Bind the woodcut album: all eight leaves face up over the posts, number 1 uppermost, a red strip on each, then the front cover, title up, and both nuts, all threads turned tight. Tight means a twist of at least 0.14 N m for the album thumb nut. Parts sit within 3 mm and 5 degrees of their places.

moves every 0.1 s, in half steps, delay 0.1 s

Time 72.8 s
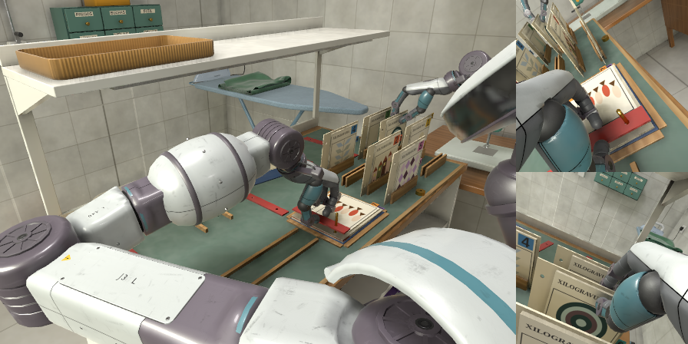C525 R623598542470595503433477571000t526566646i530584655m505584655e712566426 L536622438503600498428501431009t524463633i526423635m509445581e424584354

L500512500
hold
L500502500
hold
hold
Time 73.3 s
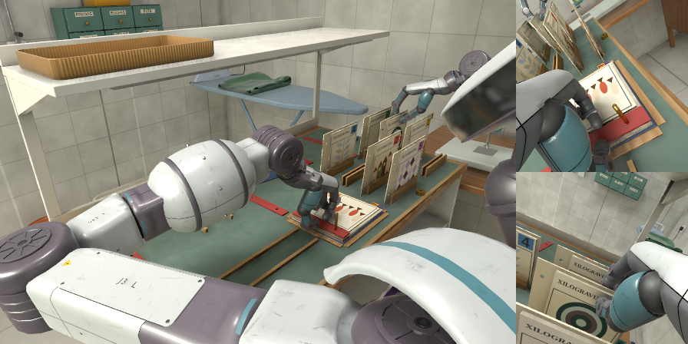C525 R623598542470595503433477571000t526566646i530584655m505584655e712566426 L536625438504600498428502431009t524464634i526423635m509445581e424586354

R500494500 Lt500497499i500503499
R500484500 Lt500499500i500501500
R500466500 Lt500501500i500499500
R500450500 L500500500
R500430500 L500496500t500501500i500498500
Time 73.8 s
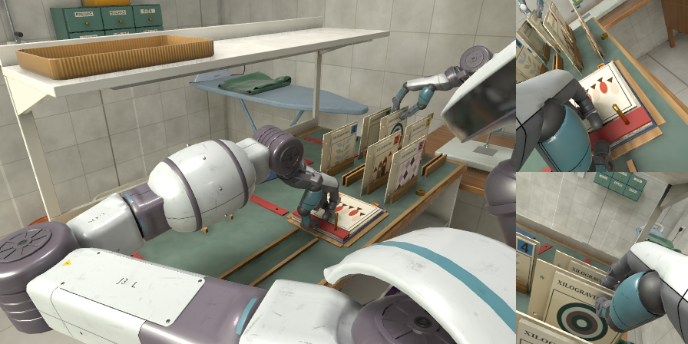C525 R623593542470595503433477571000t526565646i530584655m505583655e712565426 L536625438504600498428502431010t524464634i526423635m509445581e424586353

R500414500e488472508 L500488500t500502500i500498500
R500402500e484466512 L500468500t500503500i499495500m500501504
R500396497499500498500e482464510 L499450498t500502500m500500507
R498402491496500495500e478464514 L490438495m500500508
R491406484495500494500e478460511 L476430494m500500507
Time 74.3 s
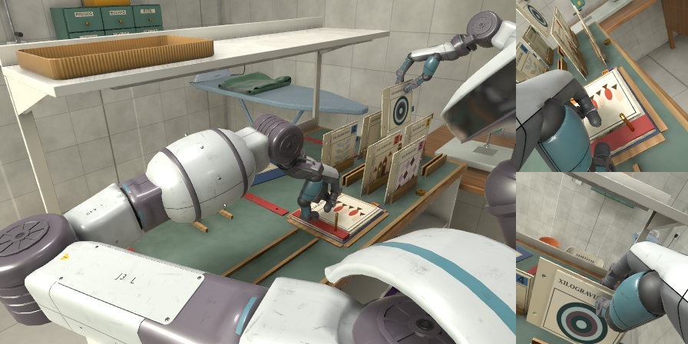C525 R623569542470596502433478571000t526566646i530585655m505583654e708558429 L536617438504600498428502431014t524467634i526418635m509446586e424583354

R479424467488500489500 L453444486t500499500m500500505
R471438451483500483500 L431464478
R459456438476498479500 L410488473500500503500m500500502e466492421
R451470432473498476500e460470524 L399500469e465496408
R444484427472498474500 L396508469e468502403
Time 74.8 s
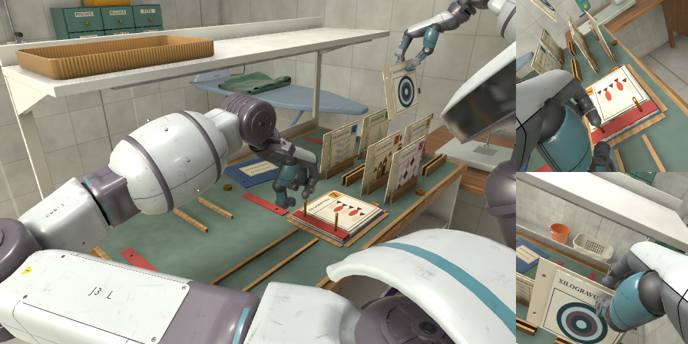C525 R617553530483598488431498572000t526566646i530585655m505583654e701547432 L519607433503600499428501431014t524466634i526417635m509446592e418578343

R438496424472498474500 L396512469500500500500e473506402
R436506421472500474500 L396512469e478504405
R435514419472500477500 L394510467500500503500e482502407
R438520416474498480500 L394510467e487500413
R441526414476498479500 L396512469e490500416
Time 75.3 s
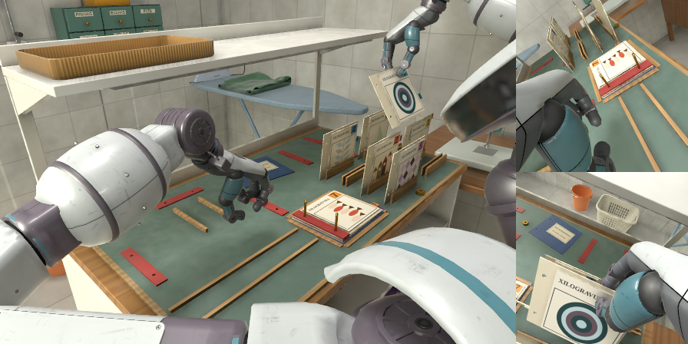C525 R600553506506592463434532568000t526566646i530585655m505583654e690539438 L489610423503600500428502431014t524466634i526417635m509446593e411579312

R444528411477498480500 L396512469e495498425
R445528410477498483500 L396508469500500503500e497496423
R449530409477498483500 L394510467e500496433
R452532409479500482500 L394508467500500503500e502494435
R449536409480500483500 L396508469
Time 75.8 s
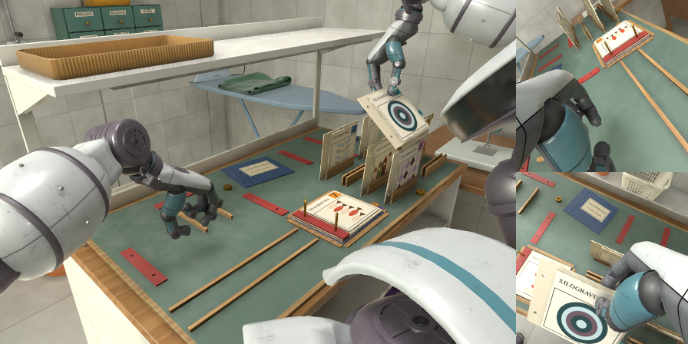C525 R589559484521583447440553560000t526566646i530585655m505583654e685537441 L464612416502600500428501431014t524466634i526417635m509446593e410578296

R448538410478498484500 L399508469501500502500
R446542414477498483500 L411514474
R445548418477500483500 L426520479500500503500
R445558425477500483500e456506523 L451532487
R445568434477500483500e450510525 L473538494
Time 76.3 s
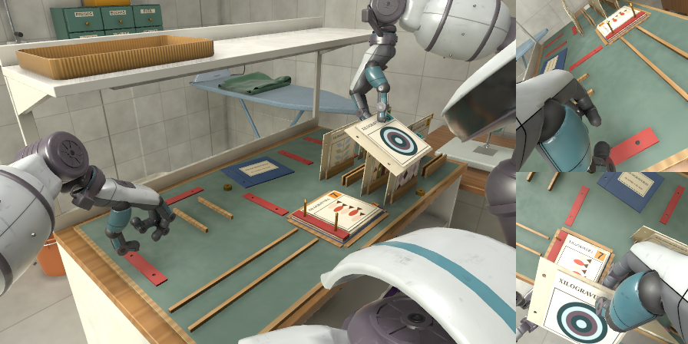C525 R575569461533567434450572548000t526566646i530585655m505583654e676537445 L440616409501600501428502431014t524466634i526417635m509446593e411578283

R445578447477498483500e443508526 L490532498
R449586463477498483500e436508527 L497520500
R451592484479500482500 L500510500
R456594504479500482500
R454586530479500482500
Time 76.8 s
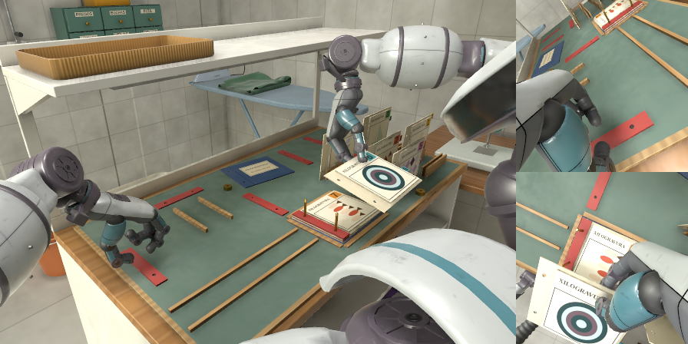C525 R562590450544546423463588532000t526566646i530585655m505583654e660540453 L438622408501600501428501431014t524466634i526417635m509446593e411579281

R450570549480500483500e402540530
R448550556483500486500e401530523
R454530554487500488500e410522515
R467516542492498491500
R480508526496498495500
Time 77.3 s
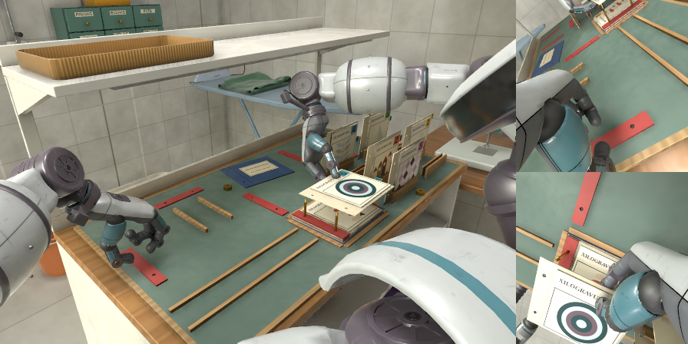C525 R550603463549526417476596516000t526566646i530585655m505583654e636550460 L438622408500600501428501431014t524466634i526417635m509446593e411579281

R491500514t501506496i500497499m501502500
R498498504500500500500t501510493i499494498m502503500
Rt501513491i499491497m503503500
Rt500514490i499487496m503500500
R500500500t500515490i500482495m501497499
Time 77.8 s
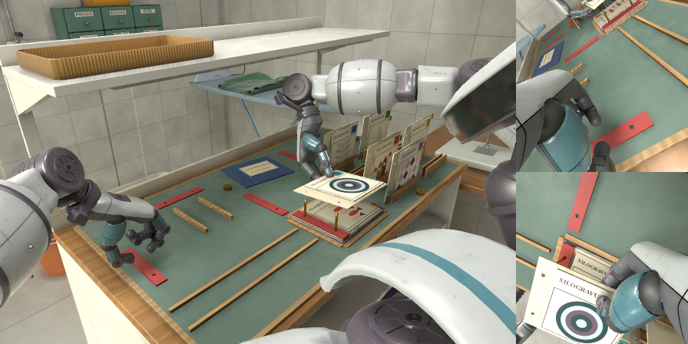C525 R548603465550525417477596515000t526569644i529587655m508587655e630551460 L438622408501600501428501431014t524466634i526417635m509446593e411579281

R500502500t501515492i500483496m499493499 L500504500
R501504502 L501510502
R500508503502502499500 L503518500
R500512503t502502499i500494500m498496499 L503524500502498499500e500494494
R498514501503500500500t503503498i501490499m498493497 L500524500e502498496
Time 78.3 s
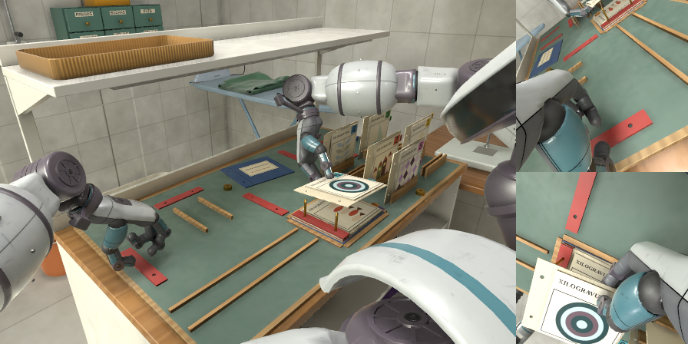C525 R548605466549525417478596516000t525569644i529587655m506587656e630552460 L438626408501600501428501431014t524466634i526417635m509446593e411579281

R500514500503500500500t503504498i501487498m498491496 L500520500e502504499
R500512500t502507497i501484497m499491496 L500516500e500500500
R500516500t501510496i500483496m500492497 L500510500
R500510503t500514494i499482495m502493498
R500508500
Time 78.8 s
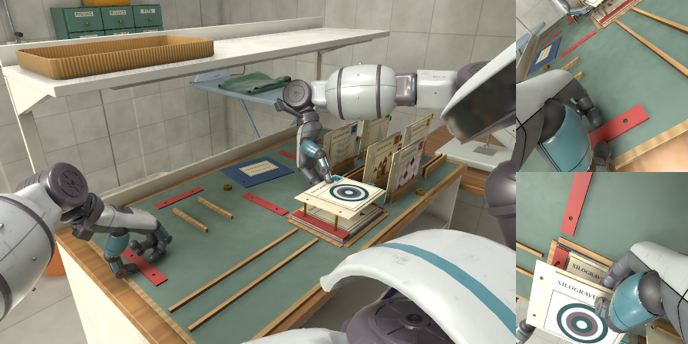C525 R548609466549526417478596517000t527566646i531584656m504584654e630553461 L438629408501600501428502430013t524466634i526418635m509446593e412579280

hold
R500504500
Rt500508494i499496498m501499500 Lt500501500i500500501
Rt499511491i498495497m501498499
Rt499513489
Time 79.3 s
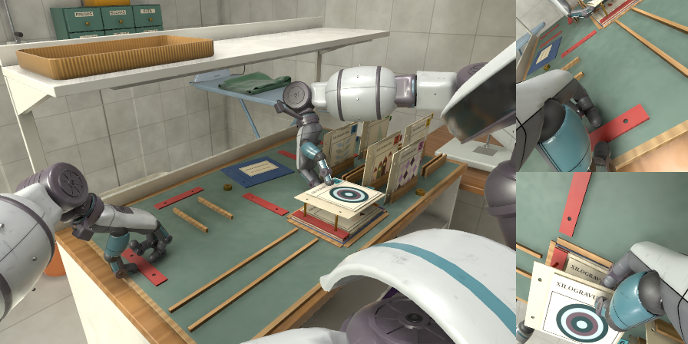C525 R548610466549526417478596517000t527566646i530586655m506586655e630554461 L438629408501600501428502430014t524466633i526418635m509446593e412579280

Rt499515489i498490497m500494498
Rt500515490i500484496m500493497
R500498500t501516492i501486498m499491497
R500494500
R500488500t502502500i502493500m500499500
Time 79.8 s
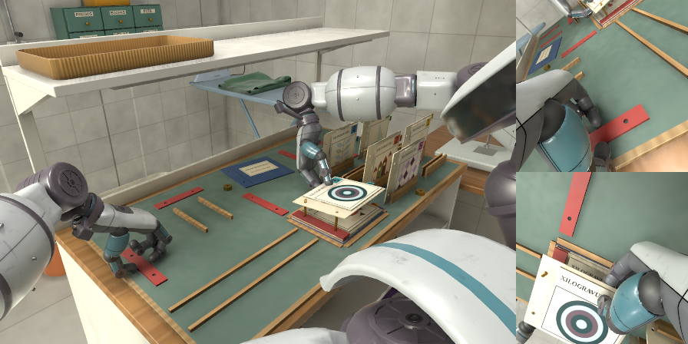C525 R548609466549526417478596517000t525569643i529588655m505585654e630554461 L438629409501600501428502430014t524466633i526418635m509446593e412579280

R500484500t503502500i502488499m501498500 L500502500
R500482500t503503500i502487498m502497500
R500480500t501506499i501487498m502495500
R502480499t499509497m501495499e502484499
R502482496t497512495
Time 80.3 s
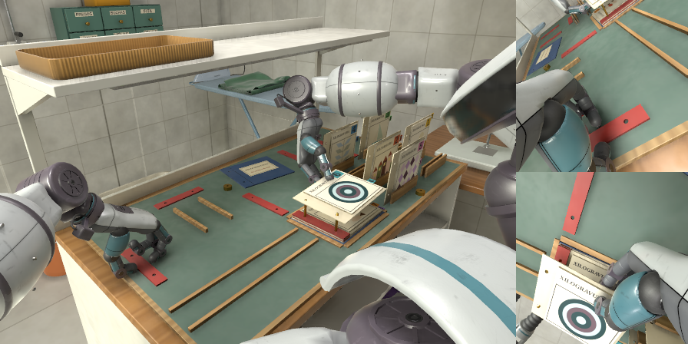C525 R549605466549527417478596518000t528566647i532587656m507583655e630551460 L438629409501600501428502430014t524466633i526418635m509446593e412579280

R500486494 Li500499500
R502494496
hold
Lt500499500
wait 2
R499502498496498498500
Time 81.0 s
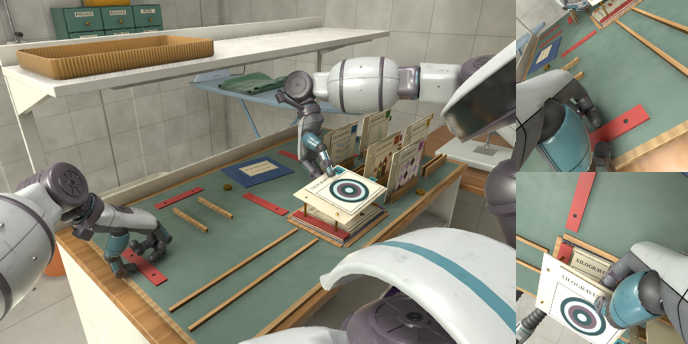C525 R549603465549527417478596518000t527567647i532588656m507584655e631550460 L438629409501600501428502430014t524466633i526418635m509446593e412579280

R498506501492498499500
R498514504486498499500
R498518504482500500500 Li499500501
R497520505480500499500
R497520505482498500500
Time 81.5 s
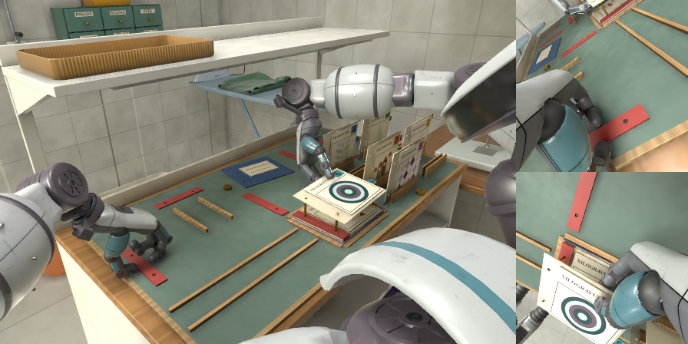C525 R549605466550517415478597506000t527567647i532588656m507584655e627556461 L439629409501600501428502430013t524466633i526418635m509446593e412579280

R497518503489498499500
R498514501494498500500 Li499499500
R500512500t499510495m498499498
R500510500m497498497
R500508500m496497496
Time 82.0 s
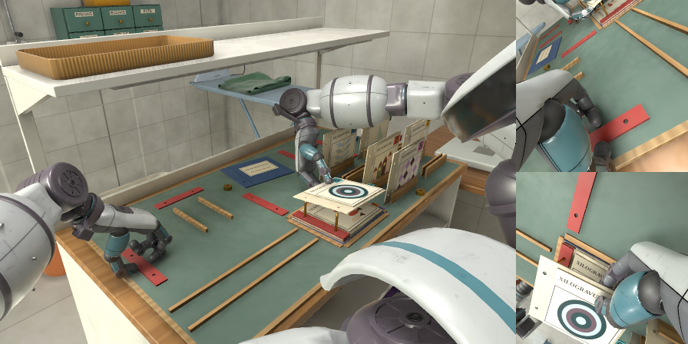C525 R548609467551512415478598501000t527568647i532587656m506586655e625559461 L438629408501600501428502430013t524465633i526418635m509446593e412579280

Rt499510495m498493496
R500502500m500491497
Rt498510495m503490498
hold
hold
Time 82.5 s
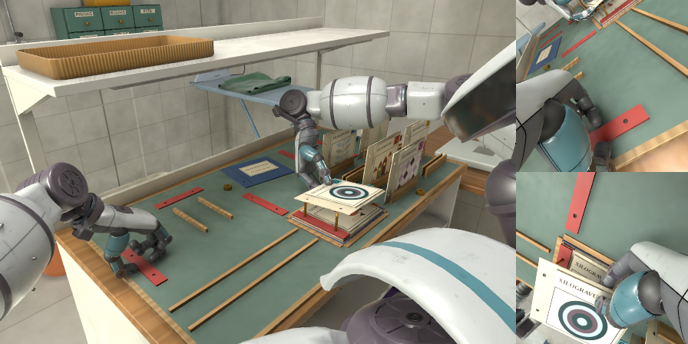C525 R548610467551512415478598501000t527567647i532587656m505585654e625560461 L438629408501600501428502430013t524465633i526418635m509446593e412579280

R500498500
R500494500
R500490500e499486498
R500486500e500482497 Li499500501
R500480500e502478496
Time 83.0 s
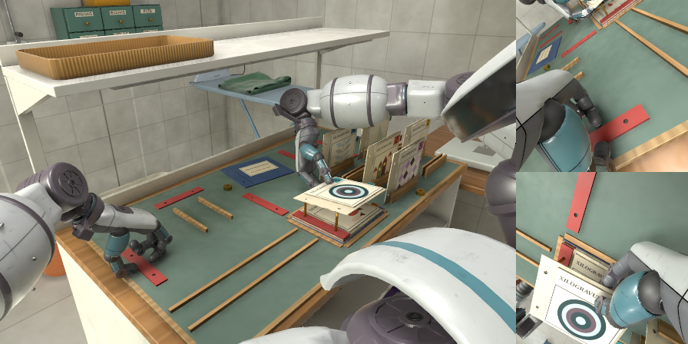C525 R548608467551512415478598501000t527567647i532587656m505584654e625559461 L438629409501600501428502430013t524465633i526418635m509446593e412579280

R500478500e500482497
R502480499e505482496
R503484497e502486499
R503488497e506490498
R502494499e502492499
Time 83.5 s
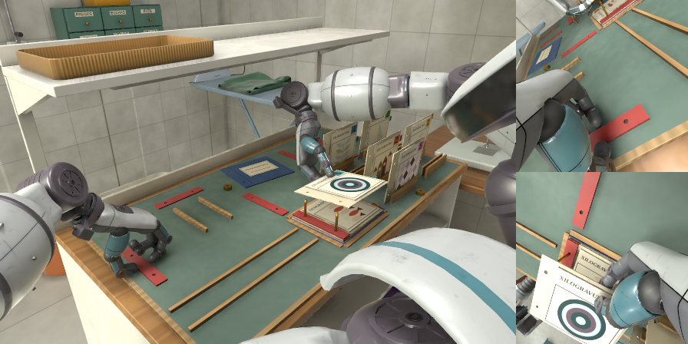C525 R549603466551512415478598501000t527567647i532587656m505584654e626554461 L438629409501600502428502430013t524465633i526418636m509446593e412578280

hold
hold
Li499499500
hold
hold
R500500500e497480497
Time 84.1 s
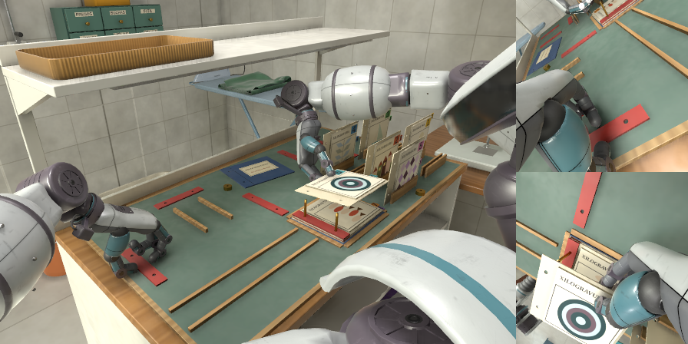C525 R549603466551512415478598501000t527567647i532587656m505584654e626553461 L438629408501600501428502430013t524465633i526417635m509446593e411579280

Re491464492
Re486456491 Lt500501500
Re481454490
R500500500e479452489
Re485468492
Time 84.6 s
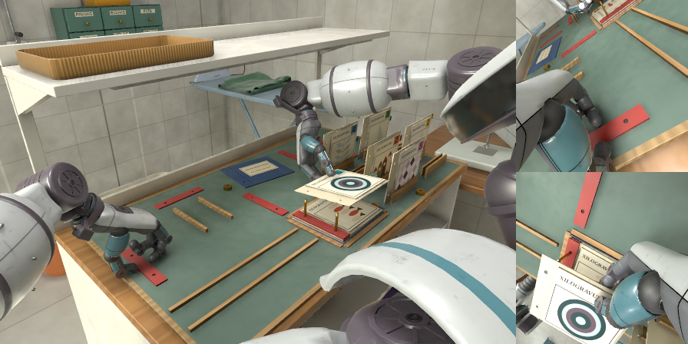C525 R549603466551512415478598501000t527567647i532587656m505584654e622542458 L438629408501600501428502430014t524466633i526417635m509446593e412579280

hold
hold
hold
hold
hold
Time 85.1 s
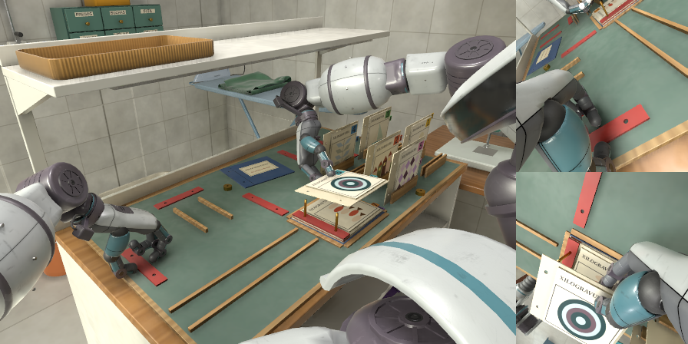C525 R549603466551512415478598501000t527567647i532587656m505584654e621541458 L438629409501600501428502430014t524466633i526418635m509446593e412579280

R500502500501502502500 Li499500501
R498504501504502502500
R500508503508502503500
R498512501511502504500
R498514501511504504500
R498514501508502503500
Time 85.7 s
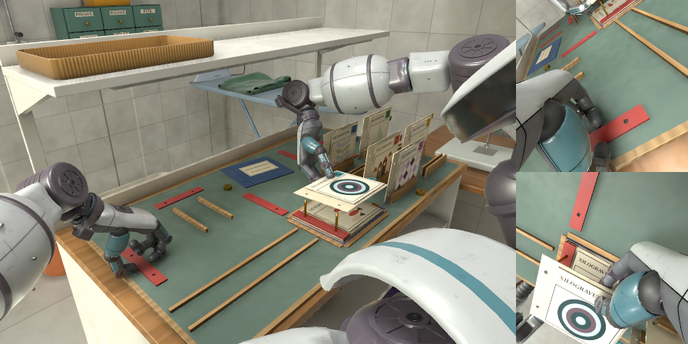C525 R549605466549518415476597506000t527567647i532587656m505584654e623540457 L438629409501600501428502430014t524466633i526418635m509446593e412579280

R500514500505502503500
R500514500
R500512500
R500510500e499498498
R500506500
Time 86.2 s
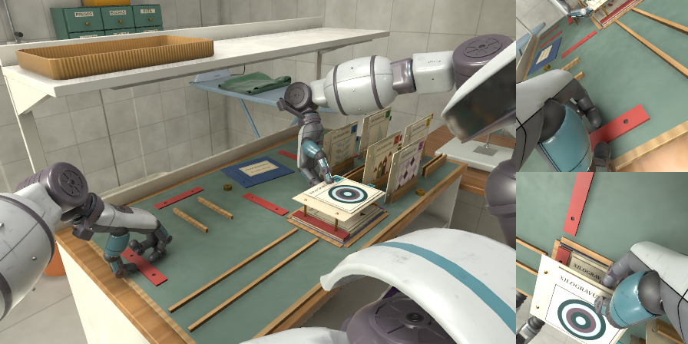C525 R549609466547522415474596511000t527567647i532587656m505584654e625540458 L438629409501600501428502430014t524466633i526418635m509446593e412579280

hold
Li499499500
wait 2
R499502498503500497500
R497504497506500495500
R495504497509500489500
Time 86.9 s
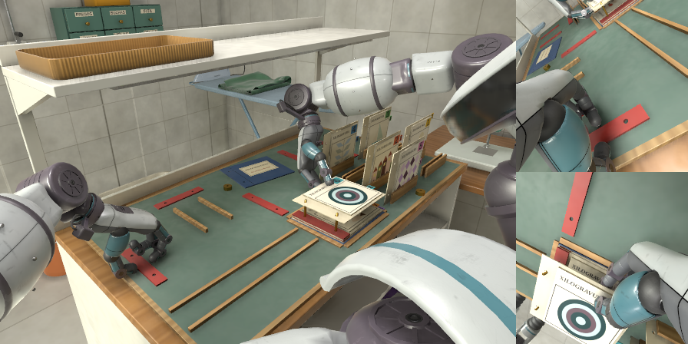C525 R549610466548523415476596513000t527567647i532587656m505584654e624539457 L438629409501600501428502430014t524466633i526418635m509446593e412579280

R495504497514498485500
R493506495515498484500e482492497
R495506494515500484500e490502501
R496506495511500488500e492502499
R497504497506500492500
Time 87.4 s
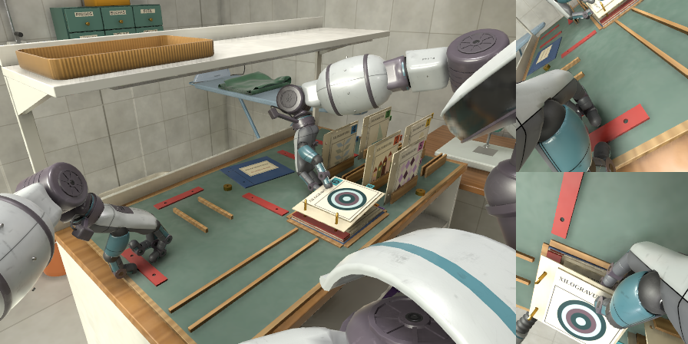C525 R548611466551526418487596523000t527567647i532587656m505584654e621537457 L438629408501600501428502430014t524466633i526417635m509446593e412579280

hold
R499498498t499510495m500501500
Rm501501500
Rt498510494
Rt495492503i497507498m501504500
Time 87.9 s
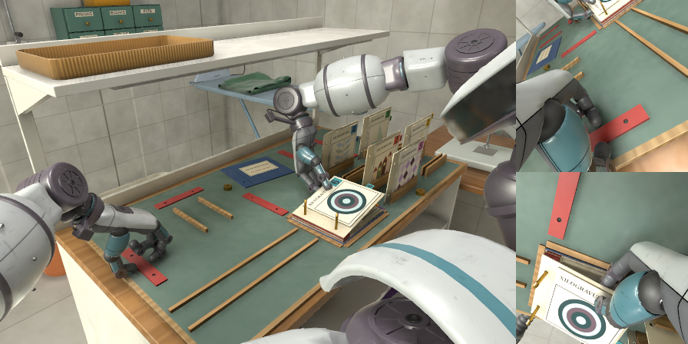C525 R547611465552527419490596526000t528567647i532588656m505585655e620537456 L438629409501600501428502430014t524466633i526417635m509446593e411579280

Rt493485506i494509498m500506500
Rt492479508m499508500
R498502501500500500500t497487505i498502499m499509500 Li500500501
Rt502502500i502496500m498509501
Rt505510497i503495500m498509502
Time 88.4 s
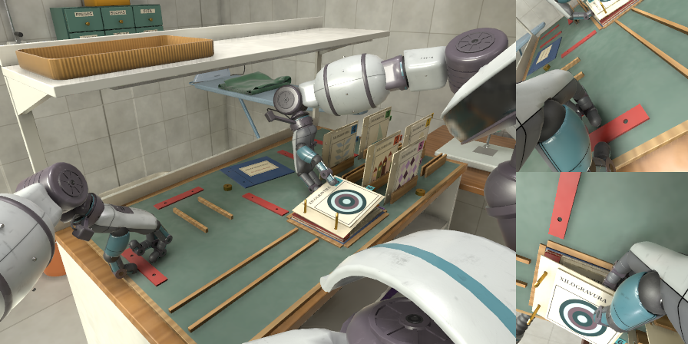C525 R547611465552527419491596526022t520549654i526596654m505588654e620537456 L438629408501600501428502430014t524466633i526417635m509446593e411579280

Rt504510496i502496500
R501506502i501498500m500506503
Rt501503499m501504503
Ri501499500m502503503 Li500501500
Rm502501501
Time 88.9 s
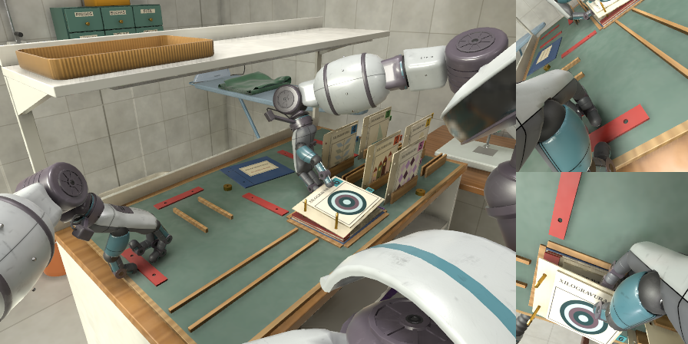C525 R547611465552528419490596527009t525560650i529590654m505589656e620537456 L438629408501600502428502430014t524466633i526417636m509446593e411579280

Rm502500499
Rm501500497
Rm500502497
Rm498504497
Rm497505498
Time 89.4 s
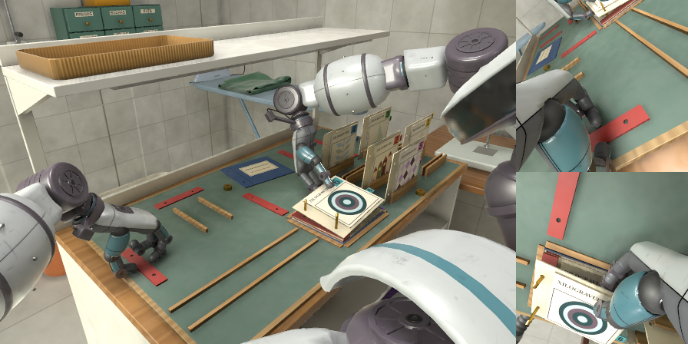C525 R547611465552528419491596527007t525561651i530590654m507586654e620537456 L439629409501600501428502430014t524466633i526418635m509446593e411579280

Rm496507501 Lt500498500i500502500
R498504504m496507504 Lt500495500i501505500
R495504510500502500500m498503503
R488504516500506500500m501501503 Li501505500
R481504524497510500500m504501503 Lt500503500i499500500
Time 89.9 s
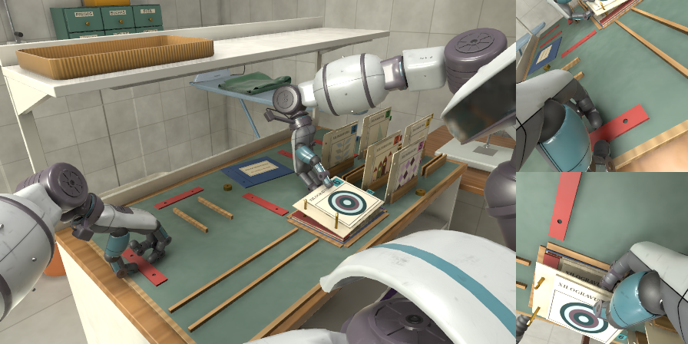C525 R546611466551528419491596527008t525561651i530590654m502588654e619537457 L438629408501600501428502430009t524463634i526422635m509446593e411579280

R474500531497512500500m505500503 Lt500500499i500502499m500500499
R472496532498514501500m505498501 Lt500499498i500503498m500501496
R477486528500516503500m504496498 L500498500t500497499
R487478519500516506500m501496496e503496500 L500496500i500503499m500500496
R507476496504514510500m497499497e544476496 L500488500m500500496
